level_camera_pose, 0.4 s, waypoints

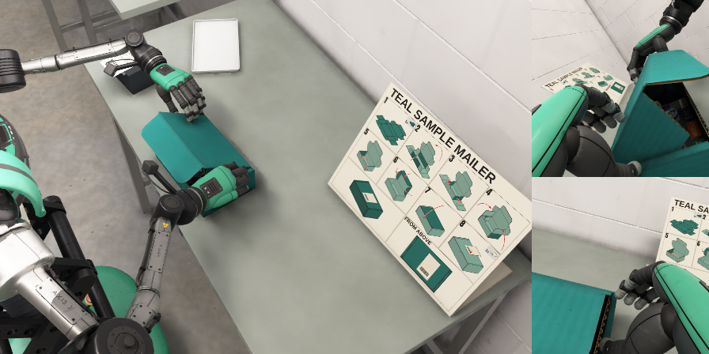R -106 1024 778, 8 81 58, 82 -38 42, 51, tips 15 14 124, 21 80 126, 4 80 125, -12 81 122, -27 83 109. L -210 1018 975, 36 81 -47, -59 59 55, 52, tips 15 -13 124, 20 -80 125, 4 -80 125, -13 -81 121, -28 -83 110. Base. Camera 1947, -1 79 61, 100 1 0
R473756445508581558582462542051t500500500i500500500m500500500r500500500l500500500 L447755494536581453441559555052t500500500i500500500m500500500r500500500l500500500 B500500500

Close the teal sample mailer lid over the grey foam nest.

R474751442498582558574462556058t497495500l500501500 L448756494534582455441556558050i501503500m500500499l500501500
